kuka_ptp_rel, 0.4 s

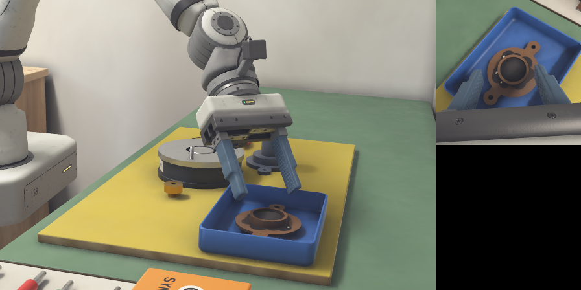R joints 26 29 102 -68 21 -94, 629 -360 63, 41 -57 -71, -80 -59 2, 65. Torso joints 382. Camera 694 -1129 325, -16 95 -27, 98 18 4

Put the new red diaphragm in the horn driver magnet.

PTP_REL {A1 -6.91, A2 -9.11, A3 10.76, A4 -4.62, A5 2.18, A6 8.40}
